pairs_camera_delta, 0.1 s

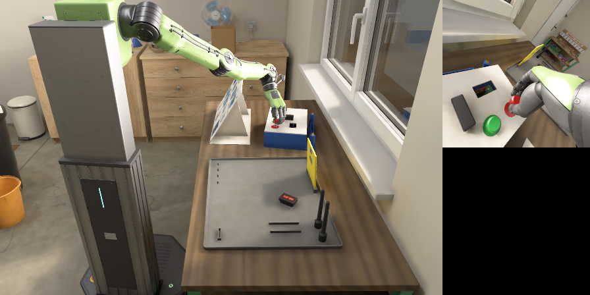R 260 -125 1635, 4 87 50, 30 46 -83, 20, tips 15 29 124, 23 61 125, 6 66 124, -10 43 56. Base. Camera 825, -2 -87 -49

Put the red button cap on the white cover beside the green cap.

position x=-7 y=+2 z=+8 rotation rx=+0.7 ry=+0.0 rz=+1.1 grip=-15 thumb thumb_x=+2 thumb_y=+18 thumb_z=-6 index index_x=-2 index_y=-9 index_z=-3 middle middle_x=+0 middle_y=-7 middle_z=-3 ring ring_x=+0 ring_y=-1 ring_z=+1
